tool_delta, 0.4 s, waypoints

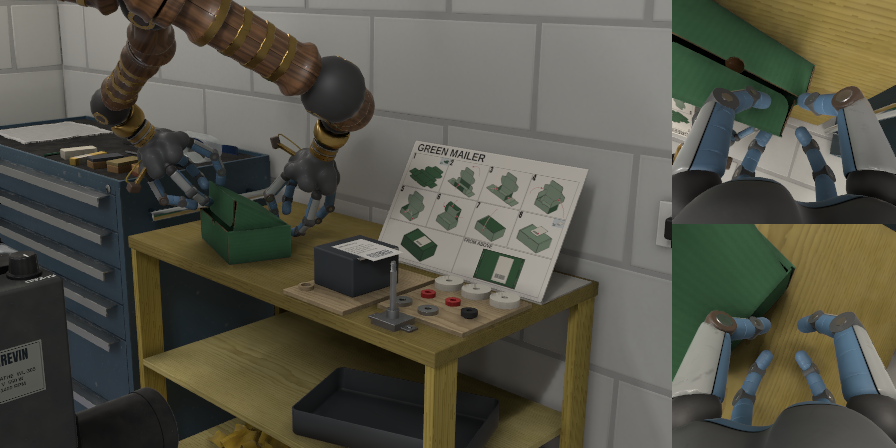R -101 529 1951, -38 88 28, 88 26 40, 59, tips 0 -39 179, 40 0 179, 0 39 179, -39 0 179. L -293 460 1932, 62 72 30, -76 65 -2, 60, tips 0 40 179, 39 1 179, 0 -40 178, -40 0 179. Base. Camera 573, 0 27 96, 100 0 0

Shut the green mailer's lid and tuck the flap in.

R500500501500500500503t500497501i500500500m500500500r500500500 L503514504497502503499i502498501m499502500r500500500 B500500500
